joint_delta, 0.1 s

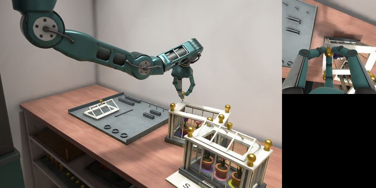R joints 16 60 48 42 -99 92, 684 -98 202, 17 -3 -99, -20 -98 0, 19, tips 0 -18 152, 15 9 152, -15 9 152. Torso joints 706. Base. Camera -224 -667 573, 69 64 -34, 69 -73 2

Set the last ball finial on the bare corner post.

R501511467503511491485t500509496i491490495m509492495 B500500500
